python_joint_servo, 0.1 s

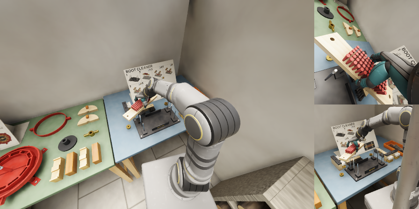R joints 15 5 24 112 30 34 -52, 477 130 168, 0 1 -100, 77 64 0, 49, tips 14 10 105, 20 71 105, 6 71 105. Torso joints 506. Base. Camera 17 140 658, 66 -16 -74, -23 -97 0
arm.servo_j([0.260, 0.090, 0.423, 1.954, 0.524, 0.600, -0.899])
arm.gripper.move(0.049)
arm.move_thumb(0.014, 0.010, 0.105)
arm.move_index(0.020, 0.071, 0.105)
arm.move_middle(0.006, 0.071, 0.105)
torso.move(0.506)
base.move(0.000, 0.000, 0.000)

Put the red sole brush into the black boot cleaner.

arm.servo_j([0.316, -0.071, 0.368, 2.069, 0.290, 0.522, -0.381])
arm.gripper.move(0.034)
arm.move_thumb(0.016, 0.041, 0.097)
arm.move_index(0.019, 0.056, 0.103)
arm.move_middle(0.005, 0.056, 0.102)
